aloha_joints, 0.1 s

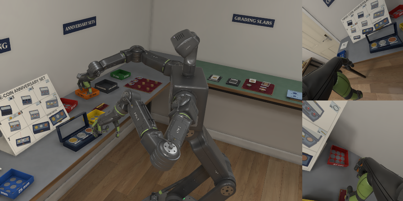R joints 100 35 -105 82 -119 84 -91, 613 -257 138, -3 -6 -100, 76 -65 1, 34, tips 15 13 109, 15 80 110, 6 44 74, -10 41 66, -21 40 59. L joints 59 76 -38 138 70 -90 55, 382 281 202, -1 0 -100, -100 0 1, 77, tips 15 -1 125, 24 -93 125, 6 -93 125, -10 -40 66, -22 -39 60. Torso joints 420. Base. Camera 186 1396 944, 1 -89 -45, -100 -4 6
[1.027, 1.318, -0.659, 2.410, 1.221, -1.575, 0.964, 0.80, 0.015, -0.001, 0.125, 0.024, -0.093, 0.125, 0.006, -0.093, 0.125, -0.010, -0.040, 0.066, -0.022, -0.039, 0.060, 1.749, 0.608, -1.840, 1.430, -2.068, 1.460, -1.581, 0.35, 0.015, 0.013, 0.109, 0.015, 0.080, 0.110, 0.006, 0.044, 0.074, -0.010, 0.041, 0.066, -0.021, 0.040, 0.059, 0.420, 0.000, 0.000, 0.000]

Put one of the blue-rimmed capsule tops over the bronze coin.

[1.025, 1.325, -0.656, 2.413, 1.224, -1.570, 0.964, 0.79, 0.015, -0.001, 0.125, 0.024, -0.092, 0.125, 0.006, -0.093, 0.126, -0.010, -0.040, 0.066, -0.022, -0.039, 0.059, 1.752, 0.609, -1.840, 1.436, -2.068, 1.464, -1.579, 0.35, 0.015, 0.013, 0.109, 0.015, 0.080, 0.110, 0.006, 0.044, 0.073, -0.010, 0.041, 0.066, -0.021, 0.040, 0.060, 0.420, 0.002, -0.054, -0.118]
